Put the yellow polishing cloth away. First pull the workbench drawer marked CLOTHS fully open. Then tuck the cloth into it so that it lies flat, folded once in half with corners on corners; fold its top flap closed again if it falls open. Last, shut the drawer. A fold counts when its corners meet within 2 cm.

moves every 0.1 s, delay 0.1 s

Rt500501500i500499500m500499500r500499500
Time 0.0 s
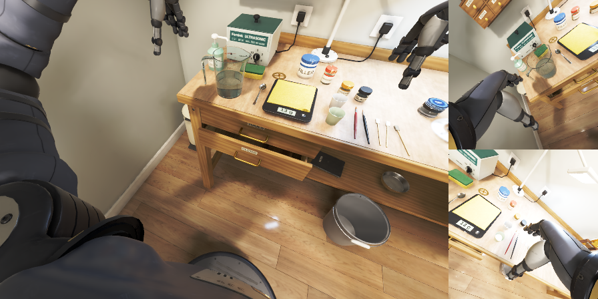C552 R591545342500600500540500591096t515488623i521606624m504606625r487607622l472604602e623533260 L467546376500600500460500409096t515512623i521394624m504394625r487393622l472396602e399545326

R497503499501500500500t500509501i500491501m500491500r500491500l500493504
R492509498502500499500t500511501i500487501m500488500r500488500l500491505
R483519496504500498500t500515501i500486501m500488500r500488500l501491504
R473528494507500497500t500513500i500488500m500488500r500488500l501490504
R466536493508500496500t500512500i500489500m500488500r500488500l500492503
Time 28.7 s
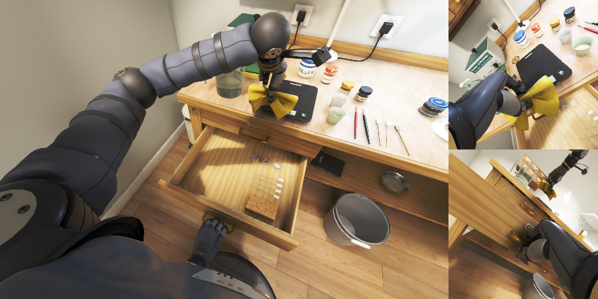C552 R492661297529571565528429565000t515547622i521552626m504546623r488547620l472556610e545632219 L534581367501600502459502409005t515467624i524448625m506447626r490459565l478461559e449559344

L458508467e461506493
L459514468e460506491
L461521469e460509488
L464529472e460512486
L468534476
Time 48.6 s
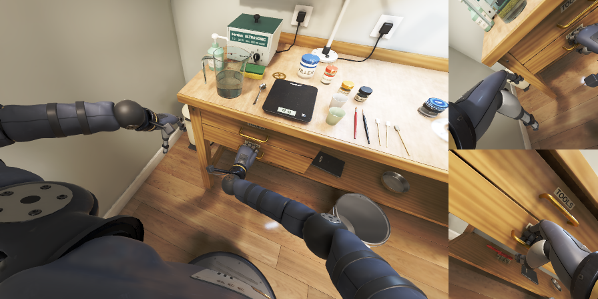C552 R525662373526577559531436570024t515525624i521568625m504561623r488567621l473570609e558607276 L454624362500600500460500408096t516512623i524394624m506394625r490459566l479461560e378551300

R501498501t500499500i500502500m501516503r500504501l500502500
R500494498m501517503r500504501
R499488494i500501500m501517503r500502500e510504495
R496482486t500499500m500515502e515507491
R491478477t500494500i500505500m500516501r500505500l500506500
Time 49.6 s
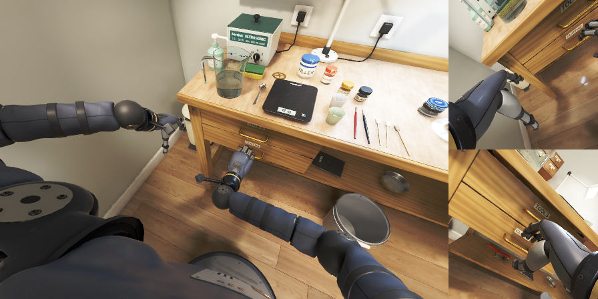C552 R517649355526577559531436570062t515509624i521585625m504586626r488585622l473588609e565614267 L454624362500600500460500409096t516512623i524394624m506394625r490459566l479461560e378551300

hold
hold
hold
hold
hold
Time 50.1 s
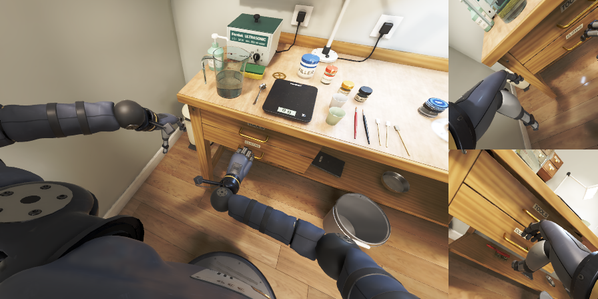C552 R517649354526577559531436570063t515508624i521585625m504585625r488586622l473588609e565614267 L454624362500600500460500408096t516512623i524394624m506394625r490459566l479461560e378551299

hold
hold
hold
hold
hold
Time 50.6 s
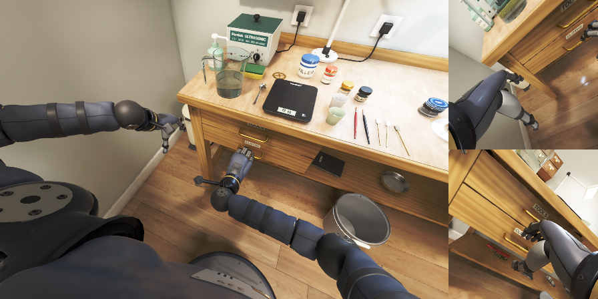C552 R517649354526577559531436570063t515508624i521585625m504585625r488586622l473588609e565614267 L454624362500600500460500408096t516512623i524394624m506394625r490459566l479461560e378551299

done
